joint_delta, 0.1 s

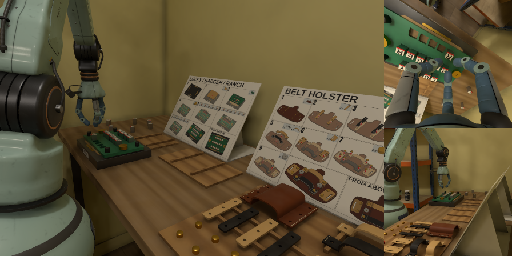R joints -54 15 118 -11 42 -22, 231 337 111, 1 1 -100, 11 99 1, 25, tips 0 -21 147, 18 10 146, -18 10 147. Torso joints 259. Base. Camera -108 -525 337, 67 69 -27, 72 -70 3

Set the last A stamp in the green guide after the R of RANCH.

R501502498500501499499i500500500m500499500 B504506465
